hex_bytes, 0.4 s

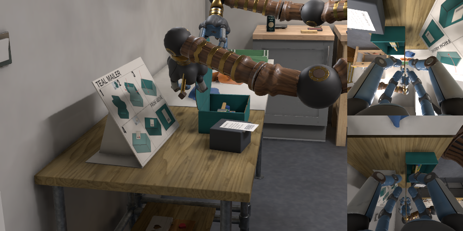R 153 372 2054, -13 82 -56, 56 -41 -72, 32, tips 0 -26 179, 26 0 179, 0 26 179, -26 0 179. L 60 380 1634, 18 59 79, -78 57 -25, 32, tips 0 26 179, 26 0 179, 0 -26 179, -26 0 179. Base. Camera 600, 0 29 96, 100 2 0

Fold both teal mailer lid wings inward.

8077E6812800800800D5A8008008008008008008008008008008008007FC81F81B800800800D67800800800800800800800800800800800800800800800
